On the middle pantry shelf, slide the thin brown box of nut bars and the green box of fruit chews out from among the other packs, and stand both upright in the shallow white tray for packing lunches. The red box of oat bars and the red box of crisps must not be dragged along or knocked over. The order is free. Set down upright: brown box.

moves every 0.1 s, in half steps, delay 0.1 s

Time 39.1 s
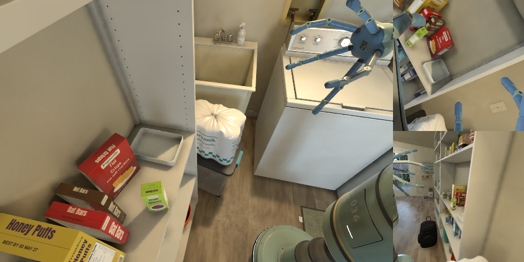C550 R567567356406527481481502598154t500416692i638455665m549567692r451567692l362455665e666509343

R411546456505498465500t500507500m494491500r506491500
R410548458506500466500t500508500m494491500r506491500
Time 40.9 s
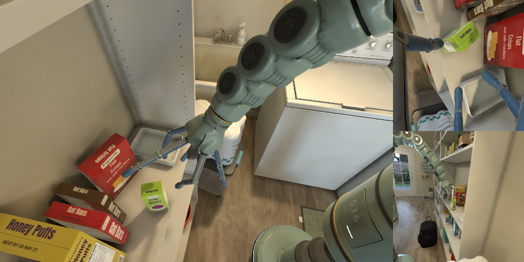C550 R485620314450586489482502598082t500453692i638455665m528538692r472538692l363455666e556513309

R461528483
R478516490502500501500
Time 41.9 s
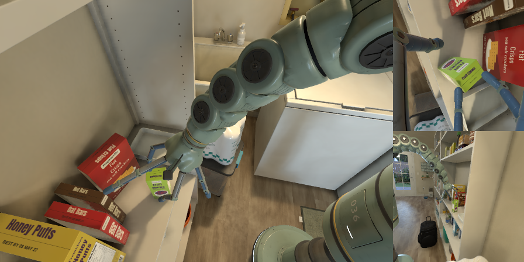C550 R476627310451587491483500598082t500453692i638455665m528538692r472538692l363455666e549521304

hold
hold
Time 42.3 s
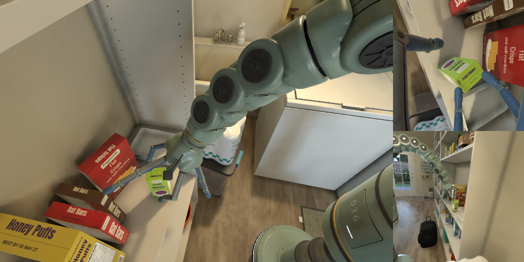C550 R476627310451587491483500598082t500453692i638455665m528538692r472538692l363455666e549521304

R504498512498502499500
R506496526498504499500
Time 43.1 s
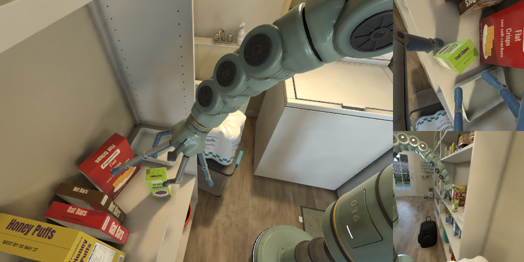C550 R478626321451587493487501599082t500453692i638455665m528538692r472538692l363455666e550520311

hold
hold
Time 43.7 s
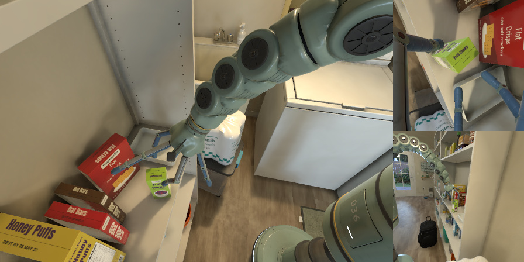C550 R477628321450587494487500599077t500456692i638455665m526536692r474536692l363456667e550522311

R484530499t500505500m497496500r503496500
R485532497t500505500m497495500r503495500
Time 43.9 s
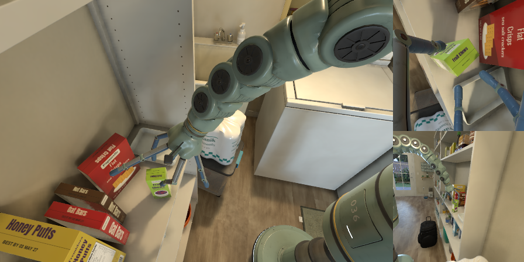C550 R476631321450587494488500599072t500458692i638455665m525534692r475534692l364456668e548524312

R485530497t500505500m497495500r503495500
R484524499t500505500m497495500r503495500
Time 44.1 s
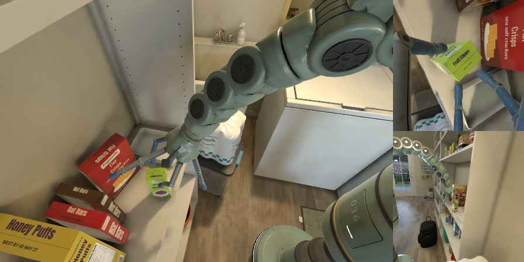C550 R474634321451587494488500599064t500462692i638455665m523531692r477531692l364456668e547527312

R486522500t500505500m497495500r503495500
R487520501t500505500m497495500r503495500
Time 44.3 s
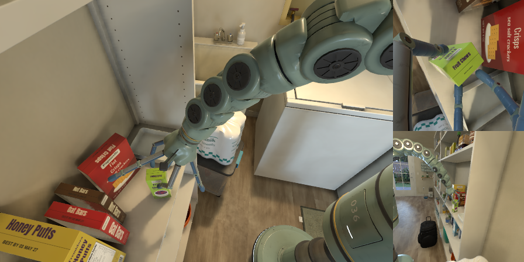C550 R472637321451587494488500599057t500465692i638455665m520528692r480528692l364456668e545530312

R488518499t500505500m497495500r503495500
Rt500505500m497495500r503495500
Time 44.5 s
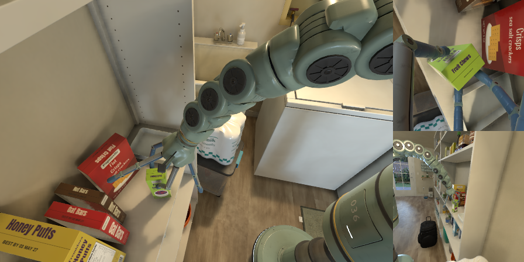C550 R471639321451587494488500599050t500469692i638455665m518525692r482525692l364456668e544532313

Rt500505500m497495500r503495500
Rt500505500m497495500r503495500
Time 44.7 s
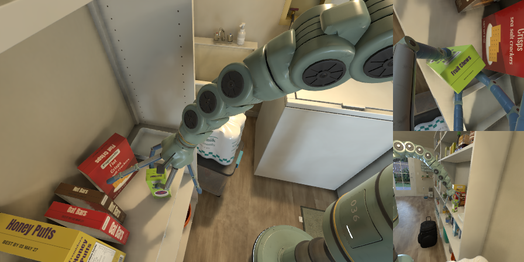C550 R471640321450587494488500599044t500472692i638455665m516523692r484523692l364456668e544533313

Rt500505498i500500501m497496498r503496498
R500500500t500514495i494502506m493491496r507491496l501500501
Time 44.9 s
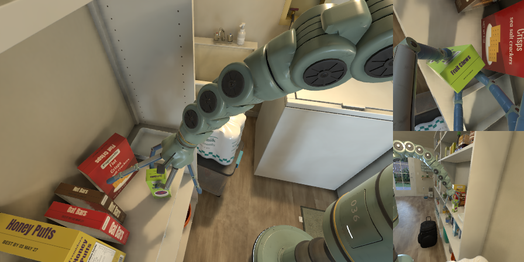C550 R471640320450587494488500599042t500472692i638455665m516522692r484522692l364456668e544533313

Rt500522491i491503508m489485493r511485493l506502505
R500496500t500524491i489504510m488484493r512484493l510503508
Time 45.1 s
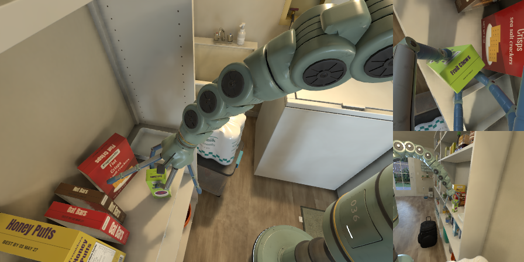C550 R471640320450587494488500599040t500473691i635456669m515521691r485521691l365456669e544533313

R499482504500502500500t500524491i491503507l510503508
R500466510501504498500i494502505l509503507
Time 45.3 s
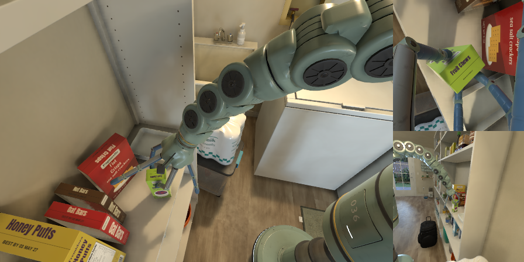C550 R470639321450587494489500599038t500474691i625459677m515520691r485520691l374459676e544532313

R501454530501508498500i495502504l509503507
R501450549500514500500i493502504l509503506
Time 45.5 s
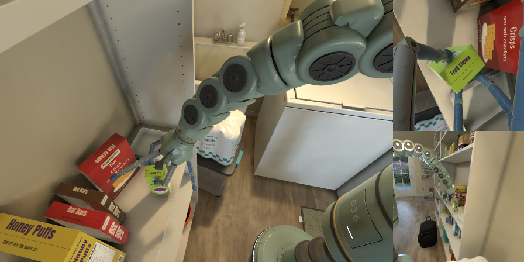C550 R470635322450587496490499600038t500474691i623460679m515520691r485520691l378460679e544531312

R501458573498520499500i497501502m489484494l505502503
R500468589500524500500i498501501m489484494
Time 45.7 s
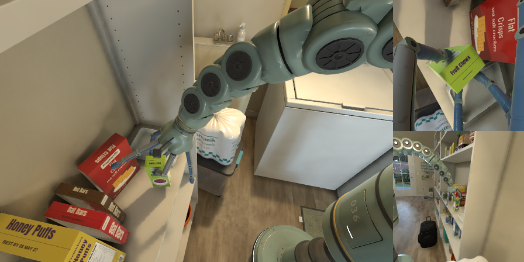C550 R471630328450587498496500600038t500474691i618462682m515520691r485520691l384462683e546528314

R498478598499526502500i494502503m490484494l503501502
R500488599499526502500i495502503m490484494r510484494l505502503
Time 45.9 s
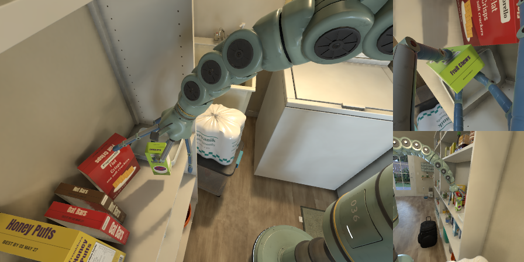C550 R470627339451587503506500600038t500473691i618462682m514520691r486520691l384462683e547526318

R500494599500522500500i494502503m490484494r510484494
R500496599502516501500i494502503m490484494r510484494
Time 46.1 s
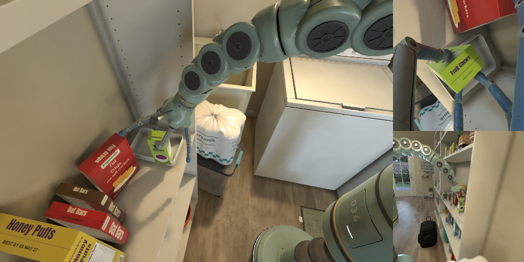C550 R471626350451587507515500599038t500473691i613463685m514520691r486520691l388464686e548527324

R501498595501512503500m490484494r510484494l502501501
R503502582501510503500i495502502m490484494r510484494
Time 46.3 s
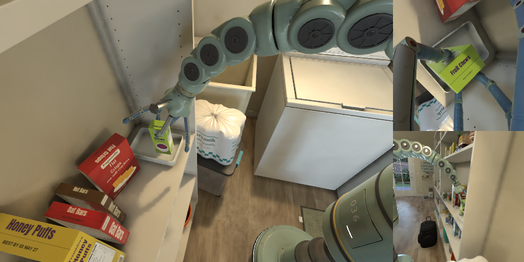C550 R471626363452587510521500598038t500473691i608465687m514520691r486520691l390464687e549531334

R500502563502508501500i496501502m490484494r510484494l502501501
R501500544i496501502m490484494r510484494l502501501
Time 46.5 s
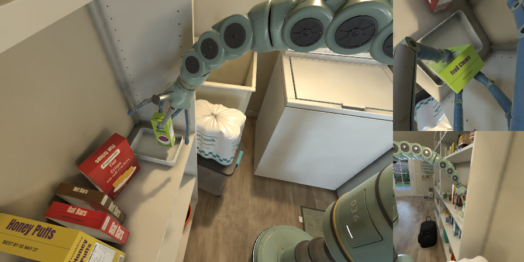C550 R471626369452587512524500597038t500473691i606466688m514520691r486520691l391465687e549533337

R502502526m490484494r510484494
R501500513501502503500m490484494r509484494l502501500
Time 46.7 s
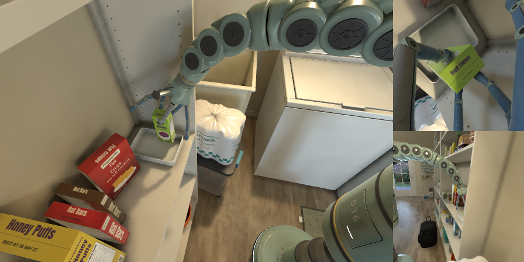C550 R471626373452587512525500597038t500473691i604466689m514520691r486520691l392465688e550534340

Rm491484494r509484494
Rm491484494r509484494l503501501
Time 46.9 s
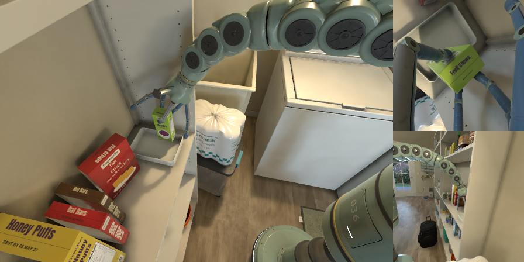C550 R471627374452587513525500597038t500473691i603466689m514520691r486520691l394466688e550535341

Rm491484494r509484494l503501501
Rm491484494r509484494
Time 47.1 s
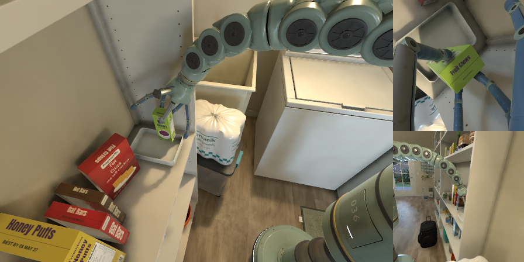C550 R471626374452587513525500597038t500473691i603466689m514520691r486520691l396466688e550535341

R500500500m491483494r509484494
R500512500500498500500m491483494r509484494
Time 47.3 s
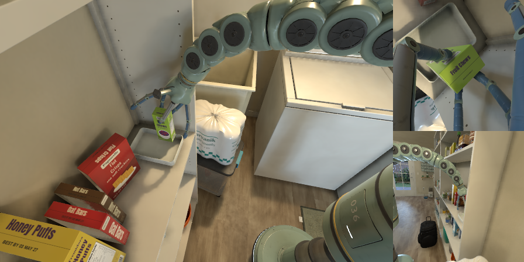C550 R471626374452587513525500597038t500473691i603466689m514520691r486520691l397467689e550535341

R500526500499496502500m491483494r509483494
R500538500m491483494r509483494
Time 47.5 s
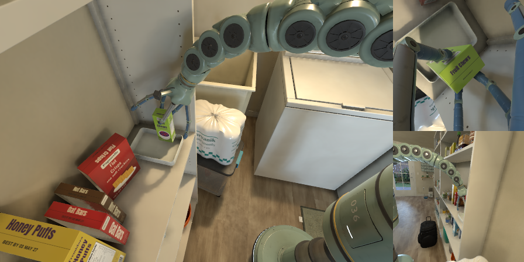C550 R471628374452587512524500597038t500473691i603466689m514520691r486520691l397467689e550536341

R499540502m491483494r509483494
R499536502m491483494r508483494
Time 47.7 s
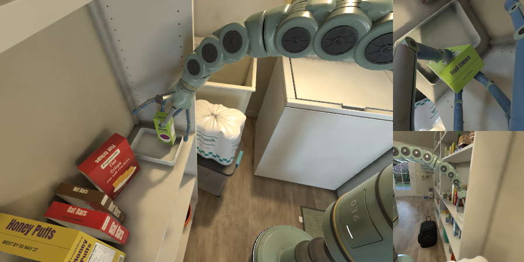C550 R471633374451586511524501597038t500473691i603466689m514520691r486520691l397467689e550538342

R500528500m492483494r508483494
R501522498m492483494r508483494
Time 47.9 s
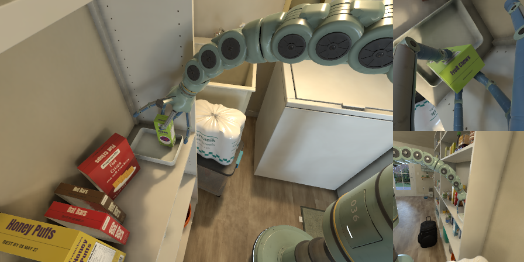C550 R471636374451586512524500597038t500473691i603466689m514520691r486520691l397467689e549542343

R501516498m492483494r508483494
R501510498m492483494r508483494
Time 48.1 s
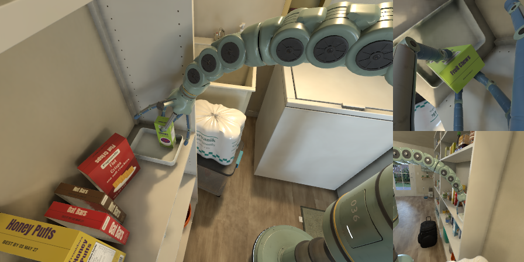C550 R471639374451586512524501597038t500473691i603466689m514520691r486520691l397467689e549543343

Rm492483494r508483494
Rm492483494r508483494
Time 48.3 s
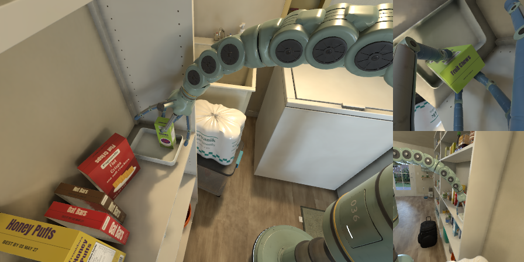C550 R471639374451586512524500597038t500473691i603466689m514520691r486520691l397467689e549544343

Rm492483494r508483494
R500502500t500518494m494487496r506487496
Rt500506498m498495499r502496499
R500500500t500499500m500501500r500501500
Rt500499500m501501500r499501500
Rt500499500m501501500r499501500
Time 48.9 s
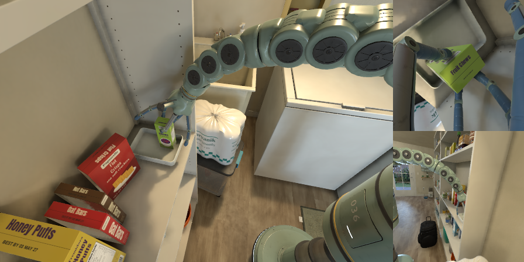C550 R471639374451586512524500597041t500471691i603466689m515521691r485521691l397467689e549544343

Rt500499500m501502500r499502500
Rt500495500i506498497m504505500r496505500l494498497
Rt500494500i520494489m504506500r495506500l479493489
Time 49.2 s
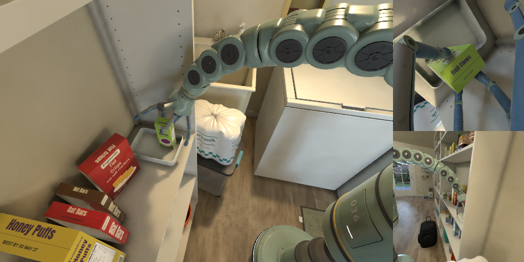C550 R471639374451586512524500597045t500470691i603466689m517523692r484523691l397467689e549544343

Rt500496500i520494488l476492486
R500496500t500499500i519494487l479493485
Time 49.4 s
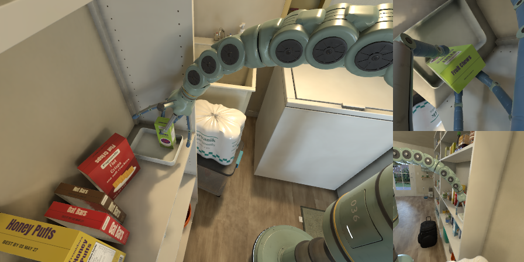C550 R471639374451586512524500597055t500465691i617462683m520527692r480527691l382462682e549544343

R504480498i515495488l486495488
R509460497i513496489l490497492
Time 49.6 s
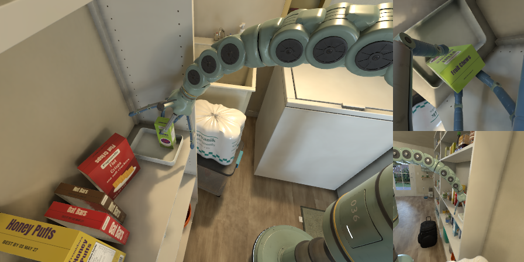C550 R471638374451586512524500597057t500465691i627459675m520528692r479528691l370458673e549544343

R514434493l494498495
R516418484i504499496
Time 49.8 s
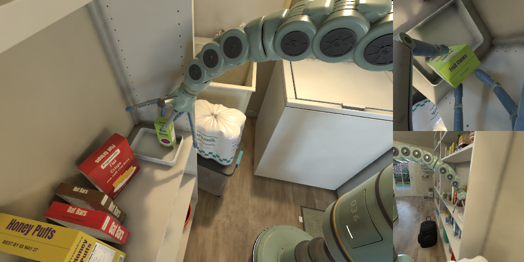C550 R472633373450586512524500597057t500465691i635456668m520528692r479528691l363455666e550540342

R505418467497498501500
R492434448494496501500l495499496
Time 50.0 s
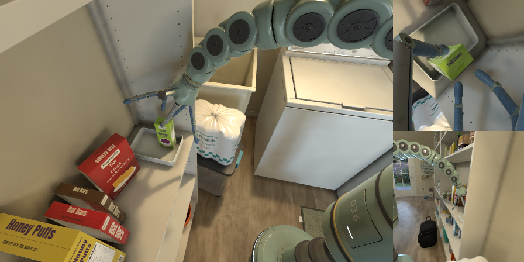C550 R473622370449585511523501597057t500465691i638455666m520528692r479528691l366456670e552528338

R475464427491492503500i501500500l495498495e498478467
R461484411488490504500l497499497
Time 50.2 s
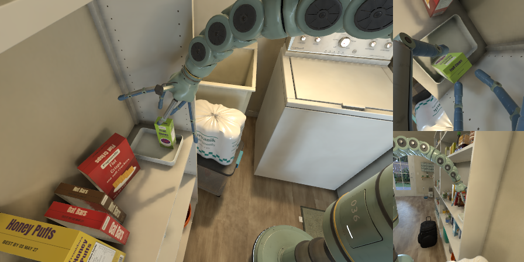C550 R472618365449585509522503598057t500465691i638455665m520528692r479528691l363456667e553526336

R453494405487490505500
R449498400488490507500
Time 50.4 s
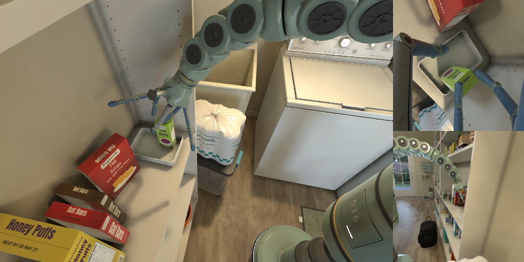C550 R468617355447585504518507598057t500465691i639455665m520528692r479528691l361455665e551525332

R449498400491492506500
R449496400
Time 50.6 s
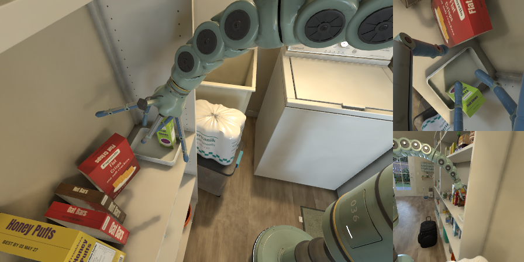C550 R462617344445584499515511598057t500465691i638455665m520528692r479528691l362455666e549526328

R448496399496496502500
R448494399
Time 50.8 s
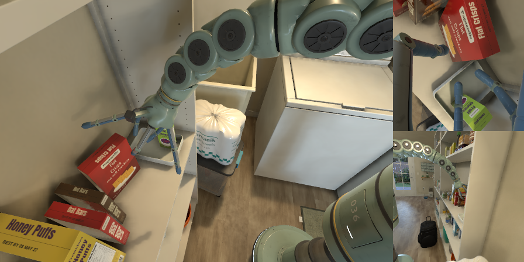C550 R457616333445583497514513598057t500465691i638455666m520528692r479528691l362455666e546527322

R448494402496498502500
R449496400495498504500
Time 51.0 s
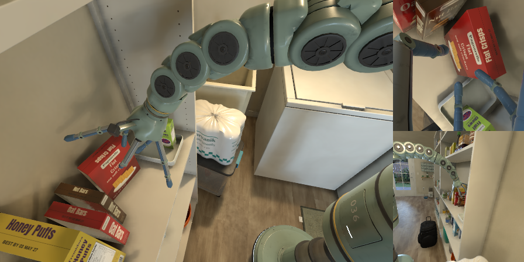C550 R451615322445583495513514598057t500465691i638455666m520528692r479528691l362455666e542528316

R450496406497496505500
R454496415498496503500
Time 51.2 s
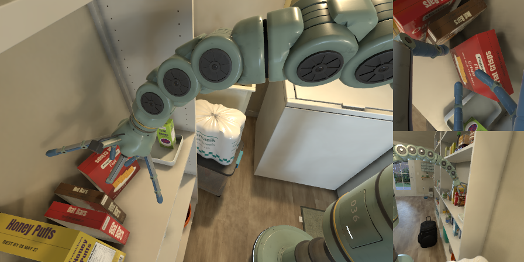C550 R446615312444583494512516598057t500465691i638455666m520528692r479528691l362455666e539530311

R465504435
R470508458498498503500
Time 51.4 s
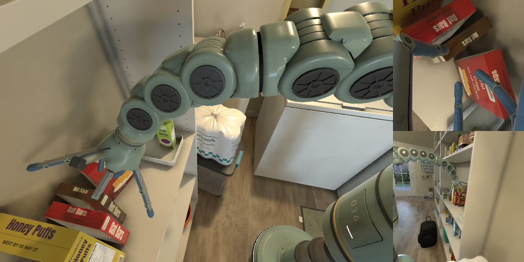C550 R441615303444582493511516598057t500465691i638455666m520528692r479528691l362455666e536532306

R484506482497498505500
R492504494
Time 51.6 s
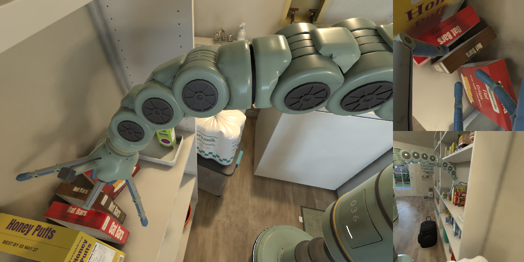C550 R439616300443582492510517598057t500465691i638455666m520528692r479528691l362455666e534535303

hold
hold
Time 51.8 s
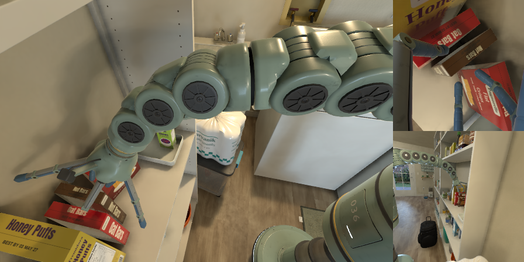C550 R438616299443581491510518598057t500465691i638455666m520528692r479528691l362455666e533536304

hold
R494510501497498501500t500503500m498497500r502498500
